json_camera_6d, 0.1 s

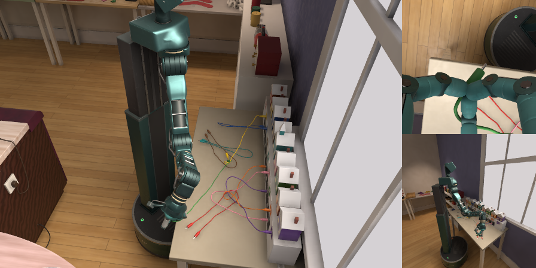R -129 346 1307, -24 61 75, 44 -62 65, 1, tips 0 -10 137, 4 3 134, -9 5 137. Base. Camera 1309, 2 -74 -67
{"arm": {"position": [-0.129, 0.346, 1.307], "rotation": [-0.867, -0.485, 0.117, 0.436, -0.623, 0.650], "gripper": 0.001, "thumb": [0.000, -0.010, 0.137], "index": [0.004, 0.003, 0.134], "middle": [-0.009, 0.005, 0.137]}, "base": [0.000, 0.000, 0.000]}

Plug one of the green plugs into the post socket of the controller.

{"arm": {"position": [-0.131, 0.347, 1.303], "rotation": [-0.867, -0.485, 0.118, 0.436, -0.620, 0.652], "gripper": 0.000, "thumb": [0.000, -0.002, 0.131], "index": [-0.003, -0.001, 0.129], "middle": [0.001, -0.001, 0.129]}, "base": [0.000, 0.000, 0.000]}
